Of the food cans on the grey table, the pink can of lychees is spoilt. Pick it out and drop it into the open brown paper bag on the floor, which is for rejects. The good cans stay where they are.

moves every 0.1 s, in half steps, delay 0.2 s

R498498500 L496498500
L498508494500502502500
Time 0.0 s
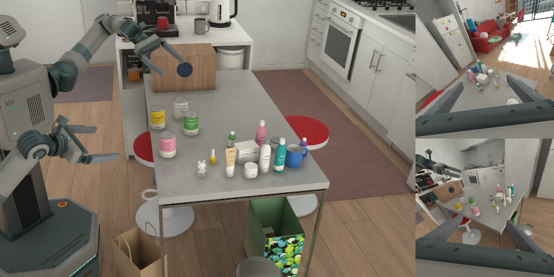C532 R422686537557540571565530430128e324716471 L471666659575547455443513419128e377651761

L499524486502502506500
L502548474505504514500
L504570466507506520500
L501594456510508525500
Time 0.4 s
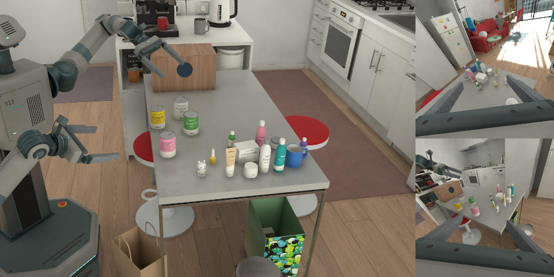C532 R422686537557540571565530430128e324716471 L472670657573551454441512420128e380652760

L494612450514510531500
L482624449519510535500
L470626452521508539500
L455622459523508538500
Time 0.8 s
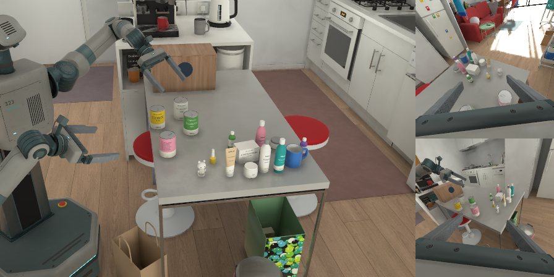C532 R422686537557540571565530430128e324716471 L471689649560566455435507424128e395656755

L443616466525508538500
L444612474527508538500
L454608477529508536500
L470602480526506532500
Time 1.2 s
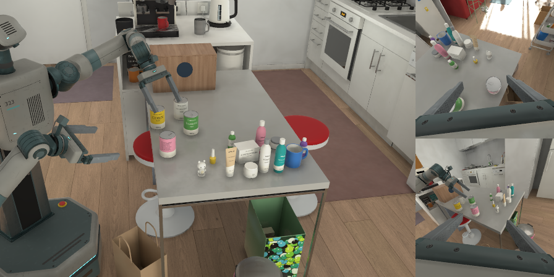C532 R422686537557540571565530430128e324716471 L463710642540584464431502428128e413671747

L484594479522506524500
L495578482515504515500
L501558486
L501536492
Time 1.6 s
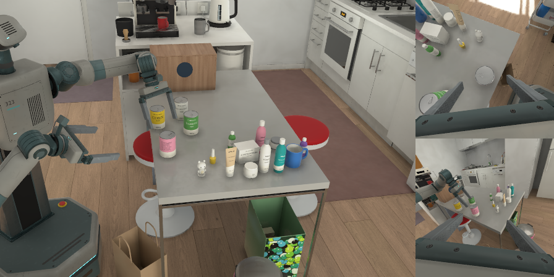C532 R422686537557541571565530430128e324716471 L460728639524594474428500431128e427692735

L502516496
hold
hold
hold
